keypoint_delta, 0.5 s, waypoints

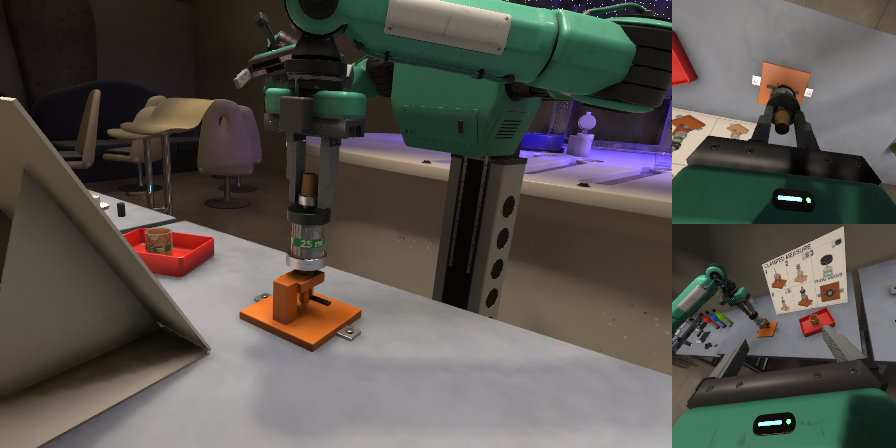R -158 -49 940, -14 36 -92, -93 28 24, 110. L -24 108 495, 1 100 1, 85 0 -52, 32. Camera 275, 2 28 96, 100 -6 0

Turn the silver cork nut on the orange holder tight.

L500501500500499555501500447
